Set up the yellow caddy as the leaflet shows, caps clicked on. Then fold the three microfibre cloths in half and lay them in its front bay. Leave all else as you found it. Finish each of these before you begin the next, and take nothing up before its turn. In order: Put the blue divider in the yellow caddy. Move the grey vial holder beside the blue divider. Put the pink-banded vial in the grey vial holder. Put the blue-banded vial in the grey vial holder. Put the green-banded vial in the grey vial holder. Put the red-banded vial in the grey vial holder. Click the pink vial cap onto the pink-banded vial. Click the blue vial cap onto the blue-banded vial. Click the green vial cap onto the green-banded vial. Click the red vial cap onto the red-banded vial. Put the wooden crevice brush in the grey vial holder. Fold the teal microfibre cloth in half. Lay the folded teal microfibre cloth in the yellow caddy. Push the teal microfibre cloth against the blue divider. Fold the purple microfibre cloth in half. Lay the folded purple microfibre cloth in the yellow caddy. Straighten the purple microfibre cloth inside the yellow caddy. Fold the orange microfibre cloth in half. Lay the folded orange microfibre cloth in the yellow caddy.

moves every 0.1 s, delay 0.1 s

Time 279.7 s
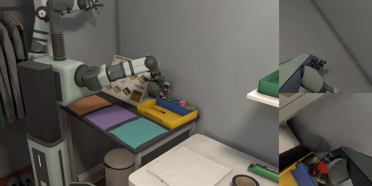C523 R541669656506600502563495578025t513520604i520558605m505559605r492536546e513594572 L430535709526558577519575437080t512507604i518415606m503414605r489414602e364539632

R499501499
R498501500
R498502500
R499503500
R499503499
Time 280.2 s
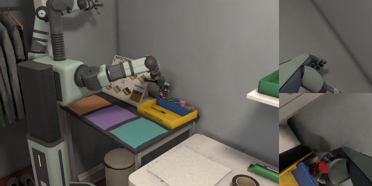C523 R541670656506600502563494578025t513520604i519558605m505559605r492536546e513594572 L430534709526558577519575437080t512507604i518415606m503414605r489414602e364539632

R499504499
R499505499
hold
R498506499
R498507499
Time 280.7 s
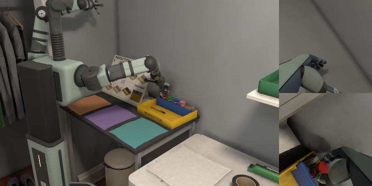C523 R541670656506600503563494578025t512520604i519558605m505559605r492536546e513594573 L429534709526558577519575437080t512507604i518415606m503414605r489414602e364539632

R499507498
R499508498
R499508498499500500500
hold
hold
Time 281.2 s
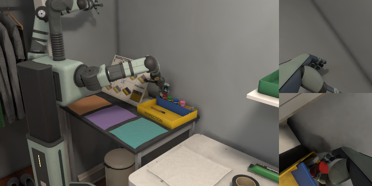C523 R541670656507600503563494578025t512520604i519558605m505559605r492536546e513594573 L429534709526558577519575437080t512507604i518415606m503414605r489414602e364539632

R498503499
R498499500
R498499500
hold
hold
Rt501521494i499491498m499489496
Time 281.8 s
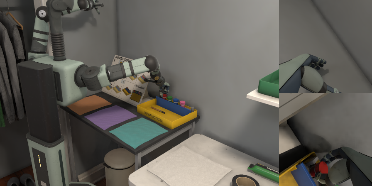C523 R541670656506600502563495578025t512520604i519557605m505559605r492536546e513594573 L430535709526558577519575437080t512507604i518415606m503414605r489414602e364539632

R498500500t500507499i500497500m500496499
Rt500499500i500501500m501500500
Rm501501500
Ri500501500m500501500
Rt501500500i500501500m500501500
Rt500498500i500503500m500503500
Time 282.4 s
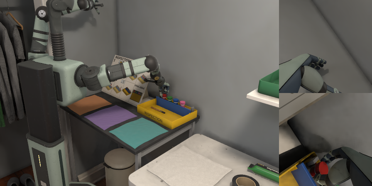C523 R541670656506600502563495578030t512518604i520559605m506561605r492536546e513594573 L430535709526558577519575437080t512507604i518415606m503414605r489414602e364539632

Rt501494500i500507500m500506500r500499503
Ri500506500r500498505
Rt500497500i500503500m500502500r500498506
Rt500498500r500498505
Rm500499500r500499504
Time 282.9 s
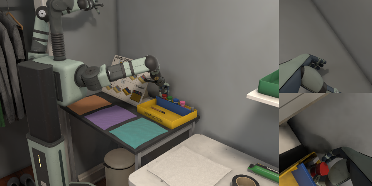C523 R541670656506600502563495578038t512515604i520566605m506566605r492534552e513594573 L430535709526558577519575437080t512507604i518415606m503414605r489414602e364539632

Rt501498500
Rt501497501r500500502
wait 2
R498494498
R497489497t501497500
R494484493t500499500e501498491
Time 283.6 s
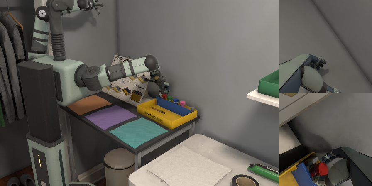C523 R541669656506600502563495578040t513513605i520565605m506566605r492533555e513593573 L430535709526558577519575437080t512507604i518415606m503414605r489414602e364539632

R490482488
R490485483502501503500
R492490481505502506500i500502500m500501500
R496494480507502509500
R499497481508502511500t500499500m500502500
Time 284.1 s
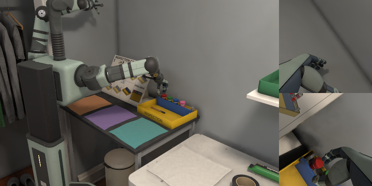C523 R537662648500600507564495576041t513512605i520566605m506566605r492533556e514593562 L430535709526558577519575437080t512507604i518415606m503414605r489414602e364538632

R500499482508503511500i500501500
R500499482508503510500t500498500i500501500
R500499482508502511500i500502500m500502500
R499499481508502511500
R500499481508503510500t500498500i500502500m500502500
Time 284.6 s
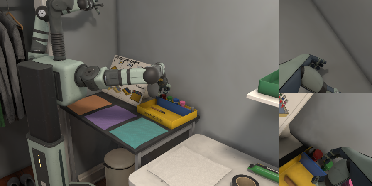C523 R537662639480595522568497573045t513510605i520568605m506568605r492533556e514600545 L430535709526558577519575437080t512507604i518415606m503414605r489414602e364538632

R500499481508503511500
R499502481508502511500t500496500i500503500m500503500
R499506481509501510500t500498500i500501500m500502500
R498508482509500509500t500496500i500504500m500504500
R498508484507500507500t500498499i500502500m500502500
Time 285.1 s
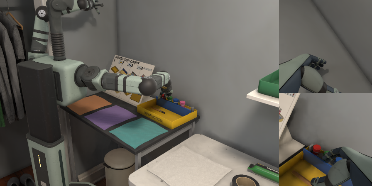C523 R537663629463585538571500570051t513507605i520571605m506571605r492533556e510609532 L430535709526558577519575437080t512507604i518415606m503414605r489414602e364538632

R498507488505500505500t500496499i500504500m499504500
R498505492504500504500
R499502496t500498500m500502500
hold
hold
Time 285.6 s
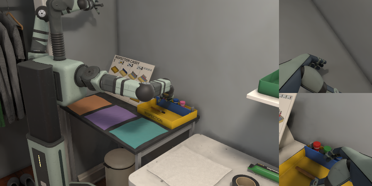C523 R537666624457579544571500570059t513503604i520575605m505575605r492533556e507614526 L430535709526558577519575437080t512507604i518415606m503414605r489414602e364538632

hold
R498499499t500499500i500501500
Rt500496500i498505500m499489497
Rt500492500i496509500m498471485
Rt500489499i494511499m499466469
Rt500490499i495509499m501473465
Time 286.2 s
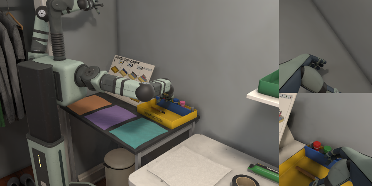C523 R537666624457579544571500570058t513498604i517583605m504555597r492533556e506614526 L430535709526558577519575437080t512507604i518415606m503414605r489414602e364538632

Rm501488475
hold
Rm500499495
Rm500500496
R499500500t500501500i499499500
R498501500t500505502i499494502r500500499
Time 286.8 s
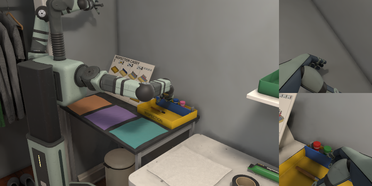C523 R537666624457579544571500570059t513489603i513588604m505536564r492533556e506614526 L430535709526558577519575437080t512507604i518415606m503414605r489414602e364538632

R498504501t500501500i500499500r500501500
R498506501t500503501i500499500
R498508501t500505501i500497500r500500501
R498509501
R498509502t500512502i500490502m500500499r500500499
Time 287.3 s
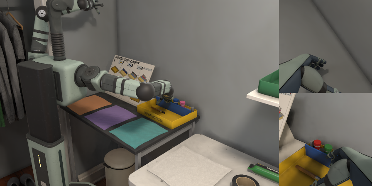C523 R537669625457579543571500570053t513494604i513583605m505536562r492534556e507613527 L430535709526558577519575437080t512507604i518415606m503414605r489414602e364538632

R498510502t500500499i500500499m500501500r500500499
R498510502t500501499i500499499
R498510502t500502499i500498499m500500501r500500501
R498510501t500507500i500493500
R498510501t500510500i500490500
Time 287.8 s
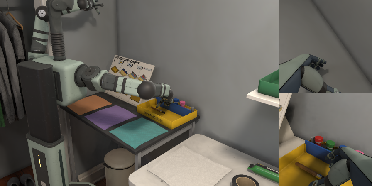C523 R536675626457579544571500570044t513500605i513577605m505537562r492534555e508612529 L430535709526558577519575437080t512507604i518415606m503414605r489414602e364538632

R498509502t500511500i500489500
R498508502t500510500i500491500
R498506501t500509500i500495500
R498504501t500499500
R498503500t500507499i501489498m500500498r500500498
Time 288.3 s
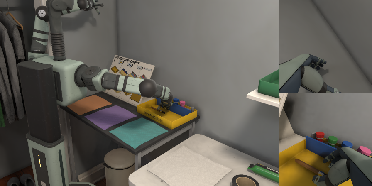C523 R536680627457579544571500570023t513514605i513564606m505536563r492534556e510612532 L430535709526558577519575437080t512507604i518415606m503414605r489414602e364538632

Rt500500499i500498500m501500500r500500499
Rt500503500i500499500
Rt500508499i500494499m500500499
Rt500501500i500501500m499500500r500500501
hold
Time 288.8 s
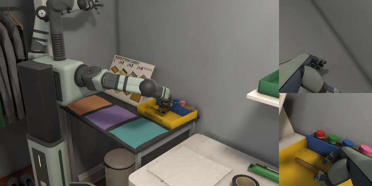C523 R536681628457579544571500570016t513518604i513558605m506536562r492534555e510611532 L430535709526558577519575437080t512507604i518415606m503414605r489414602e364538632

Rm500500501
hold
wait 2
R499499499
R500500499t500502500i500499500
R500502499501500501500t500506499i500494499m500500499r500500499
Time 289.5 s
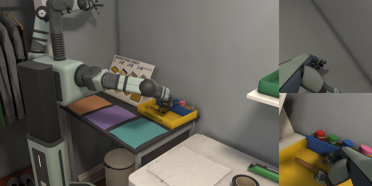C523 R536681627457579544571500570018t513518604i513560605m505536562r492534556e510612532 L430535709526558577519575437080t512507604i518415606m503414605r489414602e364538632

R500503499t500500501i499500500m500501500r500499500
R500502499t500505499i500495499m500500499r500500499
R500502498t500499501i500501501m500500501r500500501
R501503498
R500503499t500500501i500500501r500500501
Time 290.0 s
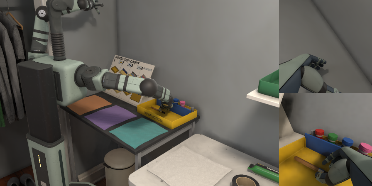C523 R537683627456578544571500570012t513522604i513557605m505536562r492534555e510611533 L430535709526558577519575437080t512507604i518415606m503414605r489414602e364538632

R499503499t500499500i499500500
R499503499t500500499
R499503500t500499500
R499502500
R499501500
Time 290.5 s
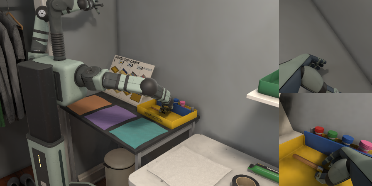C523 R537685627456578544571500570014t513521604i512558606m505536563r492534556e511611535 L430535709526558577519575437080t512507604i518415606m503414605r489414602e364538632

Rt500501500
hold
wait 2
Rt500504500i500495500
Rt500505500i501494500
Rt500505500i501494500
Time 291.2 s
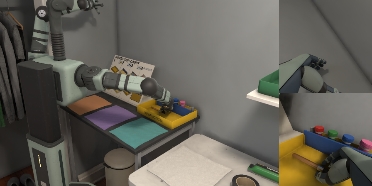C523 R537686627456578544571500570011t513523605i512556606m505536563r492534556e511611535 L430535709526558577519575437080t512507604i518415606m503414605r489414602e364538632

Rt500503499i500496499r500500499
Rt501507498i501492498m500500498r500500498
Rt500500499i500499500m500501500r500500499
Rt500503499i501496499m500500499
Rt500506499i501493498m500500497r500500498
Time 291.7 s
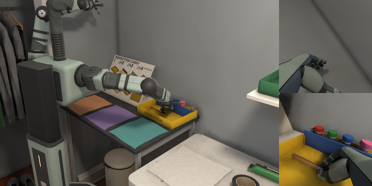C523 R537686627456578544571500570003t513527604i513550605m505537562r492534555e511611535 L430535709526558577519575437080t512507604i518415606m503414605r489414602e364538632

Rm500500497
Rt501507499m500500497r500500498
Rt501508498i501494498m500500497r500500498
Ri501493498r500500498
Rm500500497r500500498
Rt500508497i501492497r500500498
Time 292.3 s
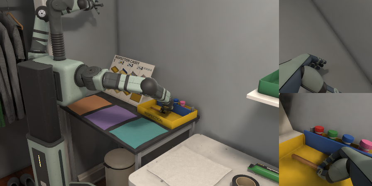C523 R537686627456578544571500570001t513529604i513548605m505537557r492534551e511611535 L430535709526558577519575437080t512507604i518415606m503414605r489414602e364538632

Rt500509497m500500498r500500498
Rm500500498r500500498
hold
hold
Rt501509498m500501499r500501499
hold
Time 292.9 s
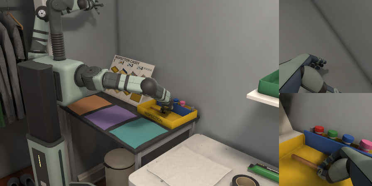C523 R537686627456578544571500570001t513529604i513548605m506537554r492534549e511611535 L430535709526558577519575437080t512507604i518415606m503414605r489414602e364538632

hold
hold
R498496500t501509497r500501499
R499492499
R499487499499500499500
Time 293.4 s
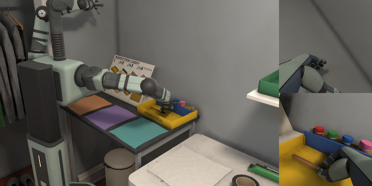C523 R537685627456578544571500570000t513532604i514545604m506538553r492535547e511611535 L430535709526558577519575437080t512507604i518415606m503414605r489414602e364538632

R499484499498500498500t499501500i500498500
R500480498497500497500t500502499i501497499m500500501r500500501
R501480497496500496500t499496502i499505502m500499509r500498509
R500487498497500497500t499500502i499502502
Ri499500502
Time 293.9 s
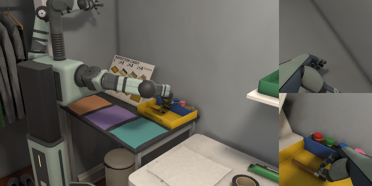C523 R538676626460582541571500570000t513532604i514546604m506537558r492534552e509612530 L430535709526558577519575437080t512507604i518415606m503414605r489414602e364538632

Rt500504500i500496500
Rt500502499
R498498499499500499500i500499499
R497498499497500497500
R496497500495500494500t500497500i499504500
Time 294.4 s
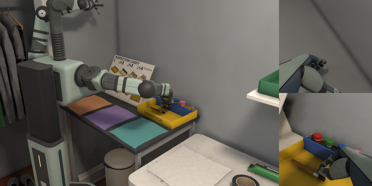C523 R538676625461584539571500570000t512533604i514544605m506537562r492534556e509612530 L430535709526558577519575437080t512507604i518415606m503414605r489414602e364538632

R496496500494499493500t500499500i500503500
R495496500492499491500t500496500i499505500
R495496501490499490500t500498500i499503500
R494496501489499489500t500496500i499504500
R494496500490499489500t500498500i500502500
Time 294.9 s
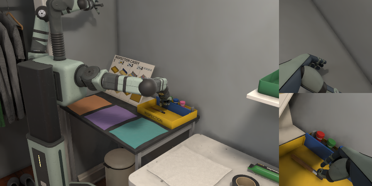C523 R537675625475593526570499571000t512530604i513549605m506537562r492534556e510610531 L430535709526558577519575437080t512507604i518415606m503414605r489414602e364538632

R494496500490500489500t500495500i499504500
R494496500489500489500t501498500i500502500
R494496500490499489500t501496500i500504500
R495497500492499490500t500499500i500501500
R496498500494500493500t500496500i500504500
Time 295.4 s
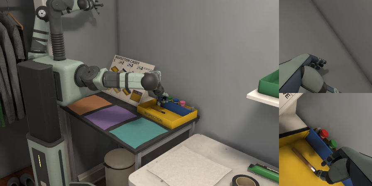C523 R535674625495600507570498572007t513526604i513553605m506537562r492534556e512605538 L430535709526558577519575437080t512507604i518415606m503414605r489414602e364538632

R497498500495500495500t500493500i500506500
R497498500t500490500i500510500
R498498500499500499500t500490500i500509500
hold
hold
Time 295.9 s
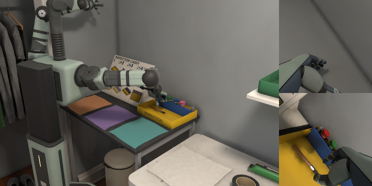C523 R534673625501600501570498572022t513515604i513564605m506537562r492534556e513602542 L430535709526558577519575437080t512507604i518415606m503414605r489414602e364538632

hold
Rt500498501i500503501m500499502
Rt500493501i501509501m499501513
Rt500485501i504514501m498512531
Rt500480499i505519499m499538539
Rt500483498i505513499m501550529
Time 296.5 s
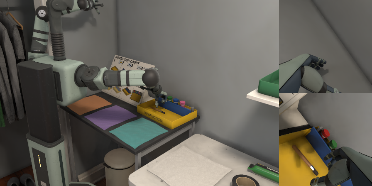C523 R534673625501600501570498572043t512503606i515577607m504541585r492534556e513602542 L430535709526558577519575437080t512507604i518415606m503414605r489414602e364538632

Ri504509498m501538512
Rm501522501
hold
hold
R499500500t500504501i500499500m501500500
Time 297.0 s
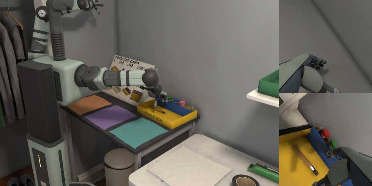C523 R534673625501600501570498572080t512489603i520589604m505589605r492534556e513602542 L430535709526558577519575437080t512507604i518415606m503414605r489414602e364538632

R499501500t500506501i500496501m500495500
R499502500t500506501i500495501m500495500
R499503500t500505501i500494501m500495500
R500504501t500505500i500495500m500495500
R500504501t500505500i500496500m500495500
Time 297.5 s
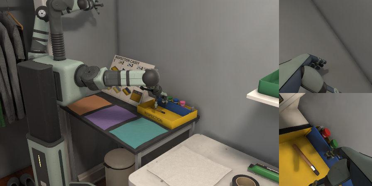C523 R534675625501600501570498572074t513496605i520582606m505584605r492534556e513602542 L430535709526558577519575437080t512507604i518415606m503414605r489414602e364538632

R500505501500499500500t500504500i500497500m500495500
R500505501t500505500i500496500m500495500
R500505500t500505500i500496500m500495500
R500504500t500505500i500495500m500494500
R500504500t500505500i500496500m500495500
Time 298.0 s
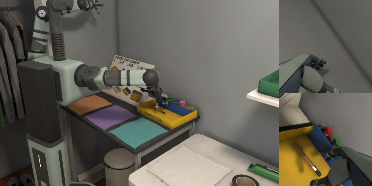C523 R535678626501600501569498572059t513504605i520576606m505576605r492534556e513602544 L430535709526558577519575437080t512507604i518415606m503414605r489414602e364538632

R500505501t500506500i500495500m500494500
R500505502t500504500i500493500m500495500
R500504501t500505500i500491500m500494500
R500504500t500504500i500490500m500495500
R500504500t500505500i500495500m500495500
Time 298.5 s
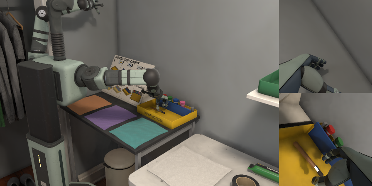C523 R536681627501600501569498572043t513511605i520566606m505568605r492534556e514603545 L430535709526558577519575437080t512507604i518415606m503414605r489414602e364538632

R499502500i500495500m500495500
R499501500t500504500m500495500
Rt500504500m500496500
Rt500501500m500499500
Rt500505499i500497499m500497499r500500499
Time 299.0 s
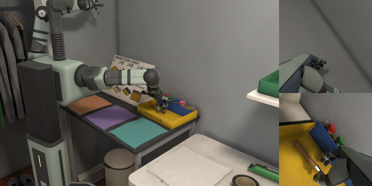C523 R536683627501600501569498572030t513517605i520560606m505560605r492534556e514603546 L430535709526558577519575437080t512507604i518415606m503414605r489414602e364538632

Rt500501500i500500499m500499500
Rt500502500i500499500m500499500
Ri500502500
Rr500500501
Ri500501500
hold
R498500500
R498502500i500499500
R498502500
R499502500t500501500
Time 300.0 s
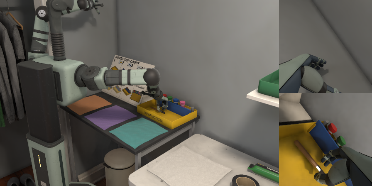C523 R536683627501600501569498572027t513519604i520559605m505559605r492534556e514603546 L430535709526558577519575437080t512507604i518415606m503414605r489414602e364538632

R499502500
R499502500m500499500
R499501500
R498502499i500499500
R498502499
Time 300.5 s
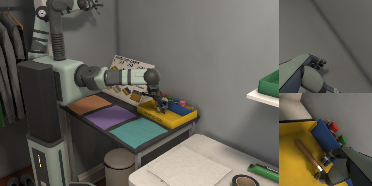C523 R536685627501600501569498572026t513520604i520559605m505559605r492534556e514603547 L430535709526558577519575437080t512507604i518415606m503414605r489414602e364538632

R498502500t500501500
R499502500499501500500t500504500m500498500r500500499
R499502500t500501500m500499500
R499499500500500500500
hold
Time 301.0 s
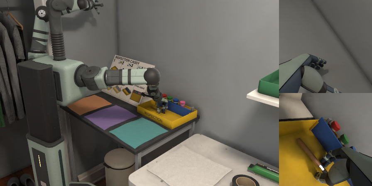C523 R536686627501600500570499572024t512521605i520558605m505557605r492534555e514603548 L430534709526558577519575437080t512507604i518415606m503414605r489414602e364538632

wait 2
Rr500500501
hold
Ri500501500
Rt500504500i500497500m500496500
Rt500505500i500496500m500495500
Rt500505500
